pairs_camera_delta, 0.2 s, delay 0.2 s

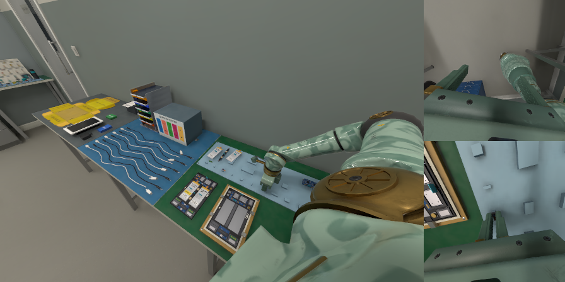R 255 226 686, 0 79 62, 53 -53 67, 8. L -481 362 135, 0 78 62, 79 -39 48, 110. Base. Camera 1529, 0 -78 -62

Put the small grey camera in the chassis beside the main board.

R: position x=-9 y=-12 z=-12 grip=-3 | base forward=+0 left=+0 turn_left=+0.0
